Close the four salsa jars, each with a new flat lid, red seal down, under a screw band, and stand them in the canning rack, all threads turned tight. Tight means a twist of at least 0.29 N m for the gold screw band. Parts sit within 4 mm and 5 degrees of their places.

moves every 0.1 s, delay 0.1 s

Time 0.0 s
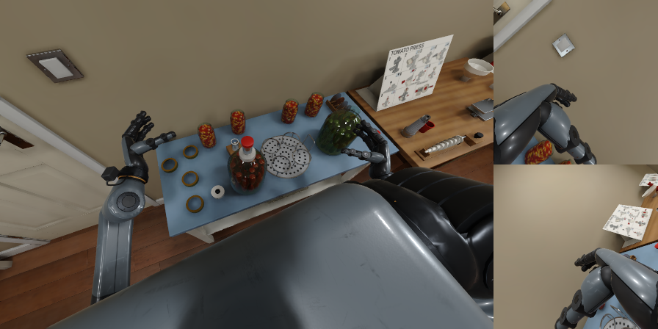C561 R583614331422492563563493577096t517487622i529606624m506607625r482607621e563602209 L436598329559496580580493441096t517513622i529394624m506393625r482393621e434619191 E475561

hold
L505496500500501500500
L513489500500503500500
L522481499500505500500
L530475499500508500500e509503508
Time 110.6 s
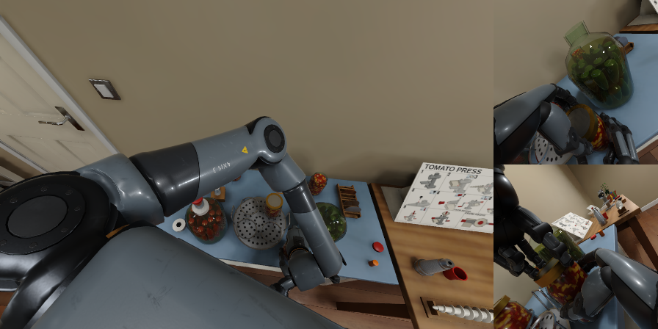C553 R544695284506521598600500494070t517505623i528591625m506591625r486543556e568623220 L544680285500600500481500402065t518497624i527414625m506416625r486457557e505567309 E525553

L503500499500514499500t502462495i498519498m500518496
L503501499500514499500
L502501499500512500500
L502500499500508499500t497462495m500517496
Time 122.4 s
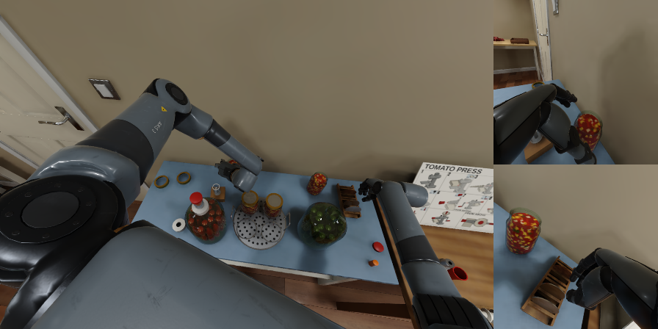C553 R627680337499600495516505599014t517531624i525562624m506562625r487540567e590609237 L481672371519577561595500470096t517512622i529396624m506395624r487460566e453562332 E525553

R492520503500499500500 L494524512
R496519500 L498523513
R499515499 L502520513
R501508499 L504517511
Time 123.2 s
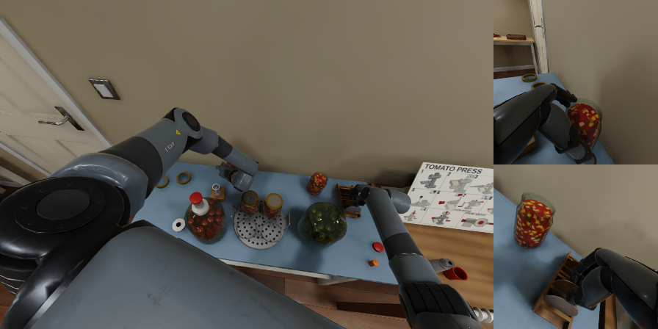C553 R623692338499600495514505599014t517531624i525562624m506562625r487540567e587609241 L480688380519577561595500470096t517512622i529396624m506395624r487460566e458577328 E525553

hold
Lt500493501i500502500m500503500
Lt500487501i499508500m500509500
Lt500485501i499511500m500512500
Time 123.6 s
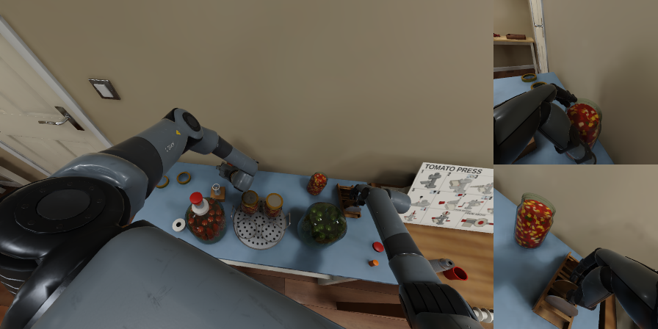C553 R623692338499600495514505599014t517531624i525562624m506562625r487540567e587609241 L480688380519577561595500470096t517510623i529397624m506396624r487460566e458577328 E525553

Lt500488500i499509499m500512500
Lt500499500i499509499m500512500
Lt500501500i499512500m500512500
Lt500495500i500501500m500501500
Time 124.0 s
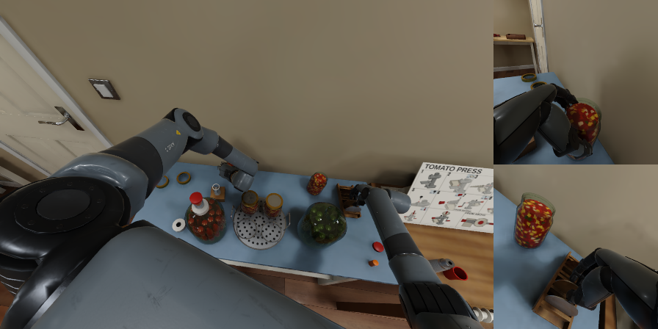C553 R623692338499600495514505599014t517531624i525562624m506562625r487540567e587609241 L480688380519577561595500470072t517499623i528409624m506411625r487460566e458577328 E525553

Lt501478500i500504501m500502500r500500499
Lt502463497i499510501m500508499r500500497
Lt503456493i499519499m500517497
L499498500t503459493i498521499r500500497
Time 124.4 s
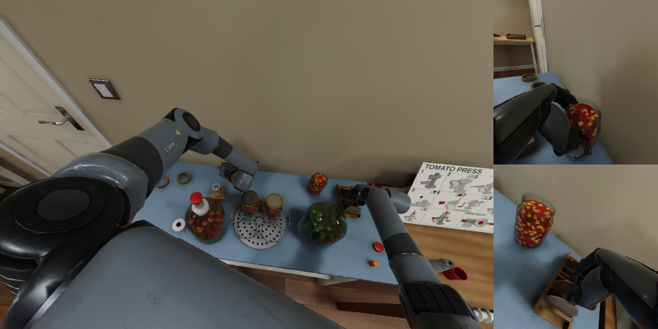C553 R623692338499600495514505599014t517531624i525562624m506562625r487540567e587609241 L480688380519577561595500470070t517496623i528409625m506411625r487460565e458577328 E525553

L498490500m500519496r500500497
L498479500r500500497
L501469500t506461493r500500497
L503464495
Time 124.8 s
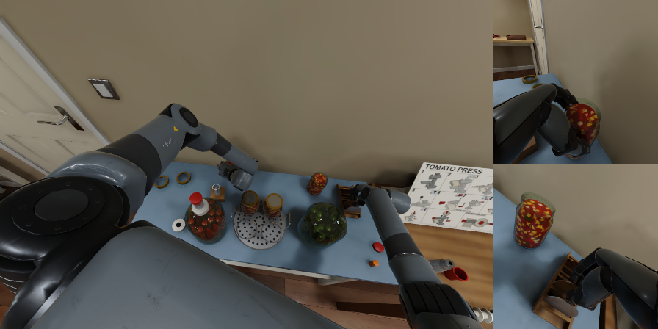C553 R623692337499600495514505599014t517531624i525562624m506562625r487540567e587609241 L480684379519577561595500470068t514495624i528409625m506411625r487460561e457573328 E525553

L508460487501502500500t507461493r500499497
L514459480501503500500
L519463473500502500500
L522466468500501500500r500499499
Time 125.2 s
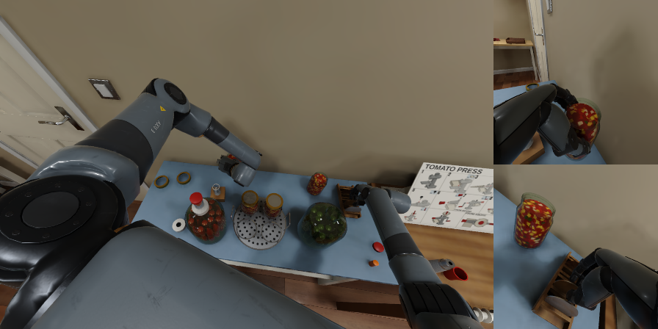C553 R623692337499600495514505599014t517531624i525562624m506562625r487540567e587609241 L483668375521577561595500468068t515495624i528409625m506411625r487459558e453560332 E525553

L523471465500501500500
L525474462501501500500
L525477460501502500500
L524480459500502500500e521493499
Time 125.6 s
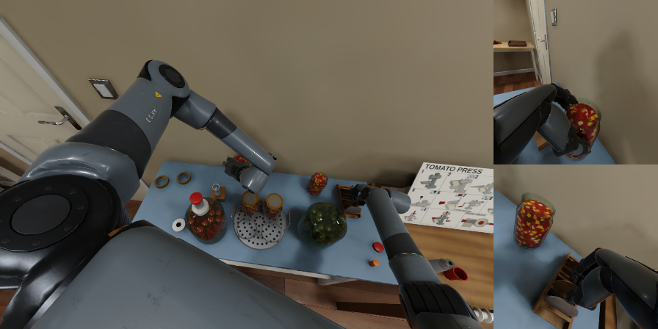C553 R623692337499600495514505599014t517531624i525562624m506562625r487540567e587609241 L495654357522577560594500465068t516495624i528409625m506411625r487458557e457552333 E525553

L524483457500503500500e523497498
L524484456501504500500t507460493i498521499r500499499
L524488456501505500500
L524493456500506500500
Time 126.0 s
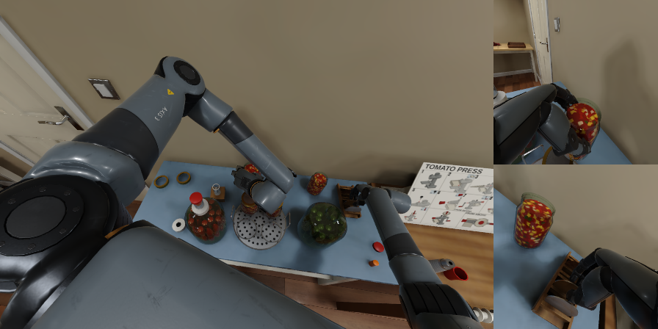C553 R623692337499600495514505599014t517531624i525562624m506562625r487540567e587609241 L504648341525577559592500461068t516495624i528409625m506411625r487458557e465551332 E525553

L524497455500507500500e534507491
L523500456500509500500e541504486
L524505456500511500500e544504482
L524510457500512500500e543508478
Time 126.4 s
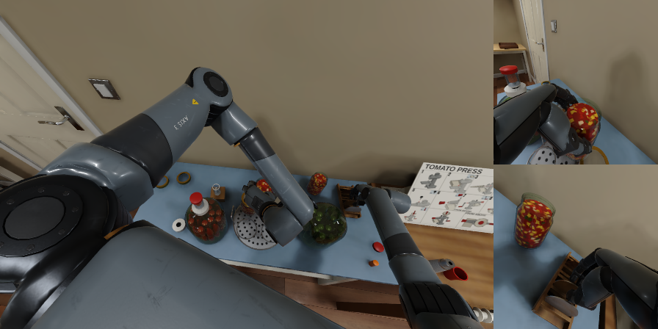C553 R623692337499600495514505599014t517531624i525562624m506562625r487540567e587609241 L515647322531577556587500451068t517495624i528409625m506411624r486457556e480555328 E525553

L523516459500513500500e538515476
L523519462500514499500
L522523464500514499500
L522526466500515500500
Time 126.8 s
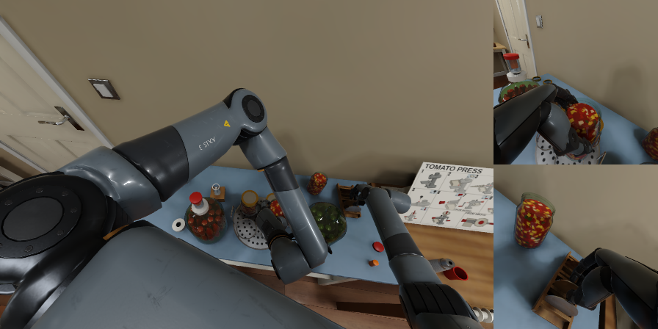C553 R623692338499600495514505599014t517531624i525562624m506562625r487540567e587609241 L526654304542576549576500435068t517495624i528409625m506411624r486457556e497561318 E525553

L522529468500515500500e514528477
L521532471500515500500e501538482
L518534475500515500500e490542487
L515534480500513500500e486540488
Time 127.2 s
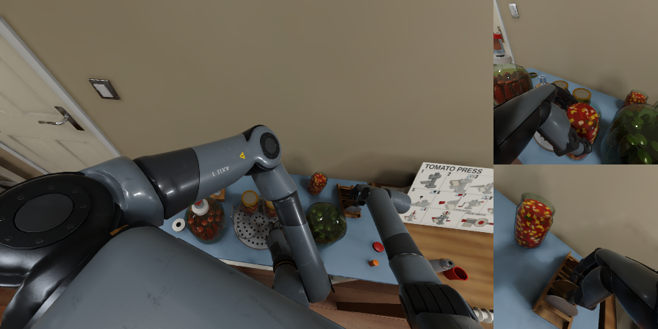C553 R623692338499600495514505599014t517531624i525562624m506562625r487540567e586609241 L536668290551577539560500420068t517495624i528409625m506411624r486457556e502575308 E525553

L510530487499510500500e485533490
L504523493500506500500e486524494
L500517498500503499500e486520496
L499514499e486517498
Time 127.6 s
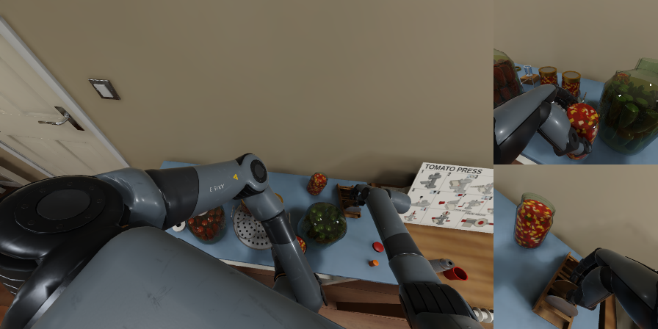C553 R623692337499600495514505599014t517531624i525562624m506562625r487540567e587609241 L542682283556577531547501412068t517495624i528409625m506411624r486457556e497590302 E525553

L499512500
L499511500
L499505500
L499501500t503460493m500518497
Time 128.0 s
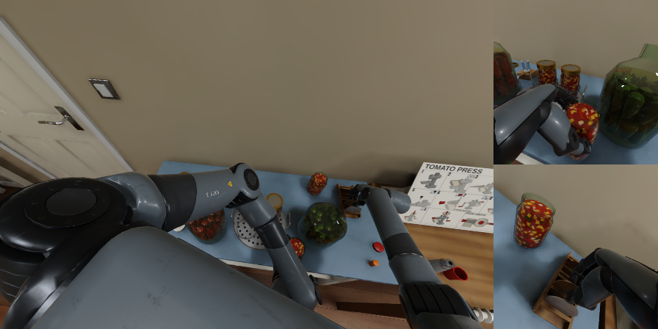C553 R623692338499600495514505599014t517531624i525562624m506562625r487540567e587609241 L542688283557576530546500411068t518495624i528409625m506412624r486457556e493595301 E525553

hold
R500500501
L499499500500500500500
hold
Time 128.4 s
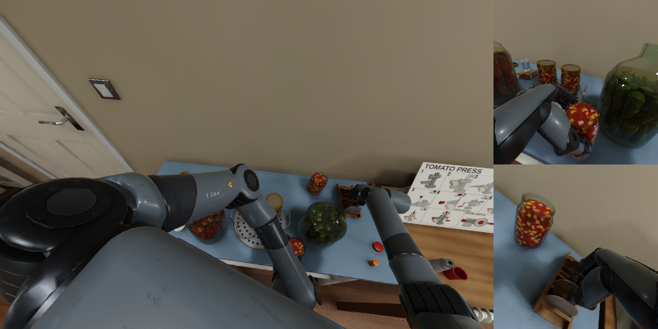C553 R623692338499600495514505599014t517531624i525562624m506562625r487540567e587609241 L542688283557576530546500411068t518495624i528409625m506412624r486457556e493595301 E525553

L500499500
hold
L499498500
hold
hold
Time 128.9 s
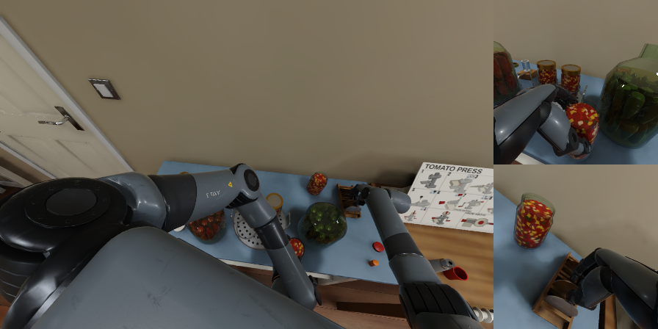C553 R623692338499600495514505599014t517531624i525562624m506562625r487540567e587609241 L541688283557576530546500411068t517495624i528409625m506411624r486457556e493595301 E525553

hold
Rt500502500i500501501m500499500 Lt504462494i498520499m500518497
Rt500506500i500496501m500494500 L500502500t502481499i499510500m500509499
R500500500i500495500 L501503500t500501500i500499500m500500501
Rt500506500i499493500m500494500 L501503500m500499500
Rt500506500i499493500m500494500 L500503500499500501500t499501500i500499500m500498500
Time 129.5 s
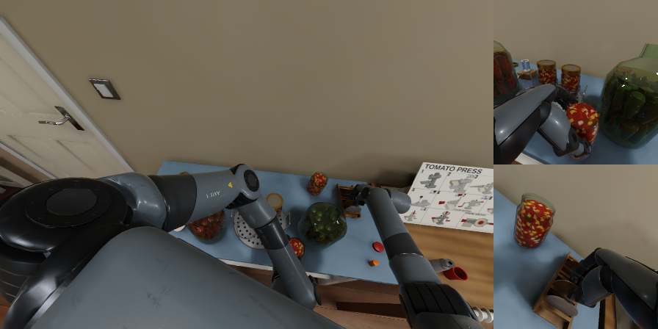C553 R624692338499600495514505599006t517535624i525560625m506558625r487540567e587609242 L542688284557576531546501411071t517496624i528408625m506411625r486457556e494595301 E525553

Rt500505500i499494500 L500502500t500501500i500498500m500498500
Rt501507497i500496498m500496498 L499499499t500502500i500497500m500497500
Rt502521491i499491495m500491494r500500497 L493490496t500510500i501492501m500492500r500502504
R500498500t504532483i499485492m500485490 L487480493i501491500m500491500r500501505
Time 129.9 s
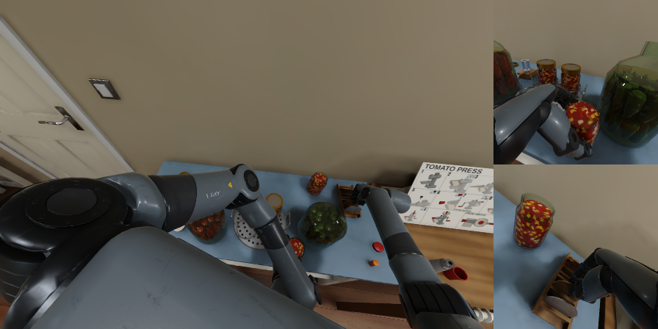C553 R623692338499600495514505599000t517538624i524554625m506554626r487540567e587609241 L541688283557577530546500411076t517499623i528406625m506408625r486457556e493595301 E525553

R499487501t505533482i499484492m500484490r500500497 L483473492t500505500i500496500m500495500r500501505
R500475501t505533482i499483492m500483490r500500497 L480471492i500501500r500501506
R500467501r500500497 L477470498496499503500t500499500i500503500r500501505
R499463501500499500500t505532483r500500497 L473471508492497508500t500499500r500501504e482477531
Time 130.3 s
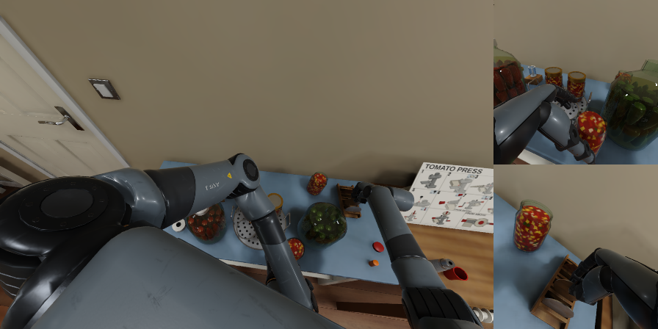C553 R623686338499600495514505599000t516541623i524555624m506554624r487540563e588610238 L535677280557577529546500411092t517508624i529399625m506400625r487459562e493590306 E525553

R497462503499496498500r500500497 L467475525486496514500r500500502e467467542
R492462505499492495500 L463481541482496519500
R477462508500485491500t506532483r500501498 L461485549480496520500
R463463510501478489500 L460487550480496519500
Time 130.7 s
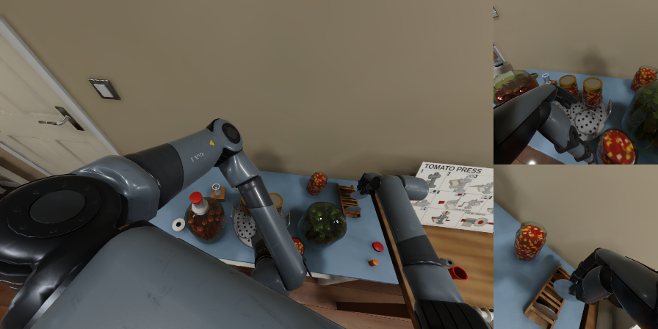C553 R621668340506600495505504600000t516541623i524554624m506554624r487541559e592610233 L518666292536593512552491415090t517507624i528400625m506400625r487460566e474570327 E525553

R454467507503475487500 L460490548481495518500
R448471502505473487500r500501499 L460493548482495518500
R445476496506473487500 L459496549484494517500
R445479493507474486500 L458498548486494516500
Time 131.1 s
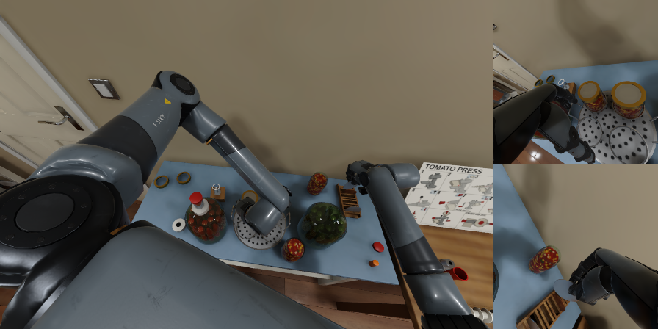C553 R604655342523597505472502596000t517541623i524555624m506554624r487542558e593610229 L502663310513599490560484422090t517507624i528400625m506400625r487460567e457556333 E525553

R444483487507476485500 L457500546488493514500
R443486481508477484500 L455502545490492512500
R444490475508478483500 L453505542493490509500
R446494469507479481500 L452508539497489507500
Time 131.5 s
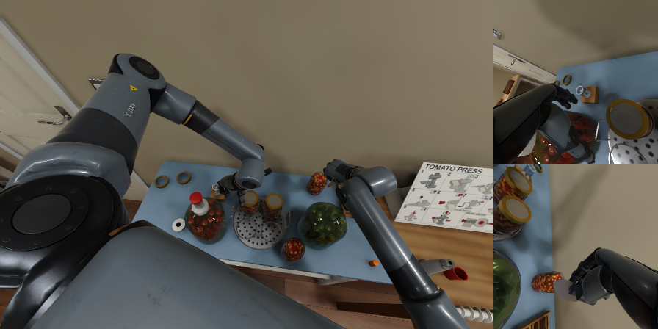C553 R580646337540588527439502579000t517541623i524555624m506554624r487542557e592612220 L482663329494596471572484432090t517507624i528400625m506400625r487460567e442549332 E525553

R447499464505481479500 L449511535502488504500
R450504461504484477500 L447513531506486501500
R455509459502486475500 L446514528510484497500
R459513458499487474500 L445516525514483495500
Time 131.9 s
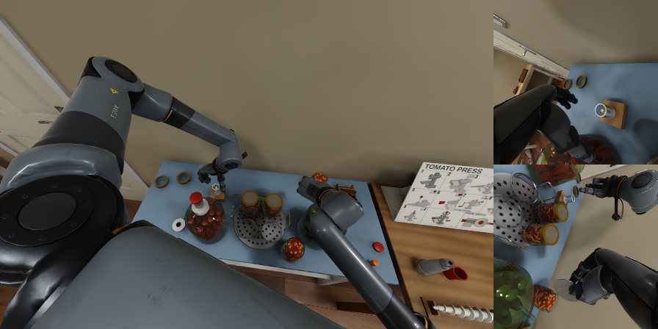C553 R555645321556566550422523558000t517541623i524555624m506554624r487542557e589615207 L457668347496596473586490450090t517507624i528400625m506400625r487460567e427550328 E525553

R464517459496489473500 L446519524515485496500
R469519461494491473500 L447521524514487497500
R474522464492492473500 L450522526512489499500
R477524466490493473500 L452524528509491502500
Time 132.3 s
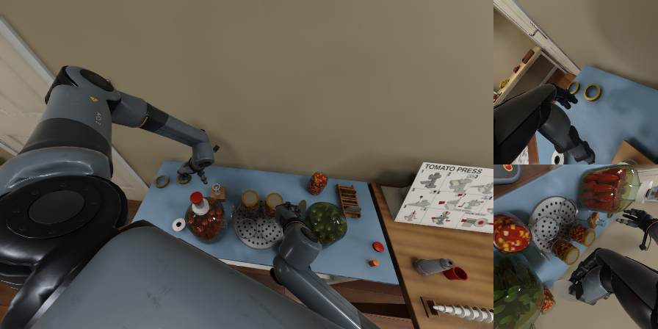C553 R541651305569546557428553545000t517541623i524555624m506554624r487542557e585618205 L436676357505599491594492466090t517507624i528400625m506400625r487460567e420553325 E525553

R480524469488493474500 L456527527505493503500
R483524473486493475500 L463528523502495503500
R486524475485493475500 L472523517501497503500
R489522476484493476500 L482516511
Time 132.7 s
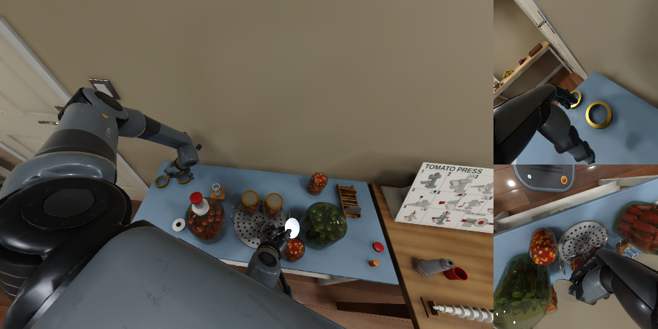C553 R532660291576526559452584525000t517541623i524555624m506554624r487542557e576621208 L416688369502600500597498477090t517507624i528400625m506400625r487460567e420563323 E525553

R491519479485493478500 L492508505
R493516481486493480500
R496510485489493485500
R499504489493494491500 L501500500
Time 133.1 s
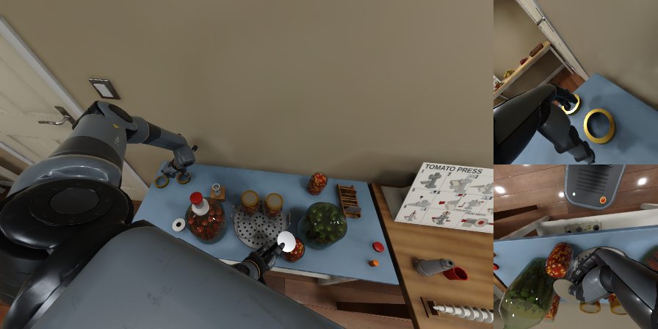C553 R528668282576512564483599501000t517541623i524555624m506554624r487542557e567624211 L411692372500600500598500478090t517507624i528400625m506400625r487460567e422569323 E525553

R500501495497497496500
hold
hold
hold
